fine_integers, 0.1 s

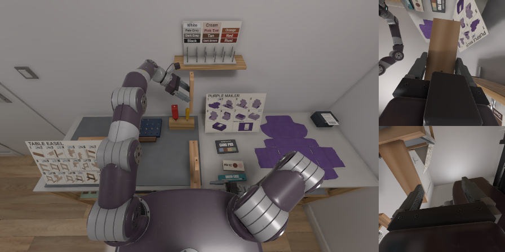R 182 -128 142, 1 100 1, -100 1 1, 94. L 608 -11 429, -7 -78 -62, 100 -10 1, 70. Base. Head -1 53. Camera 18 -3 937, 60 -1 -80, -2 -100 0
18236,-12796,14185,-11963,12142,12116,9373,60798,-1058,42940,17748,16031,-8499,7018,0,0,0,-223,9246

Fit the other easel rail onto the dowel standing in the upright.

20427,-12440,14215,-11975,12135,12102,9373,60011,-1463,40648,17734,16026,-8519,6021,5,-4,-1,-218,9245
